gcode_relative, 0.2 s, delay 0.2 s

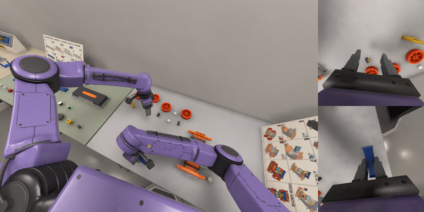R 249 162 927, 0 0 -100, -96 29 0, 23. L 501 220 952, 0 0 -100, 76 65 0, 59. Base. Camera 121 24 1523, 59 18 -79, 30 -95 0

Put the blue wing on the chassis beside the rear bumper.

T1 G91 G1 X28.2 Y-42.4 Z19.6 A0.0 B-0.2 C1.7 S0.0
